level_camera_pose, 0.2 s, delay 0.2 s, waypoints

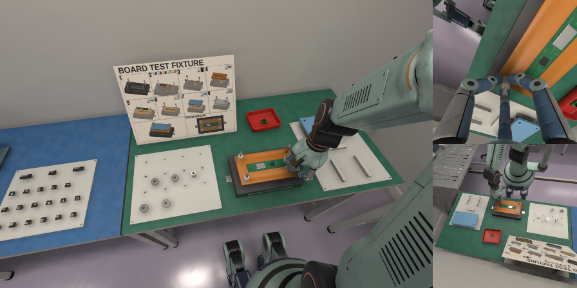R 265 557 275, 0 100 -1, -17 1 98, 10, tips 0 -13 145, 12 6 145, -11 6 145. Base. Head -10 56. Camera 643, 0 83 56, 100 0 0
R566639319500600499483501598010t500500500i500500500m500500500 B500500500 E500500

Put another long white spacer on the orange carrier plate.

R566640319500600500483500599000t500510495i486493492m513492492 B499500500
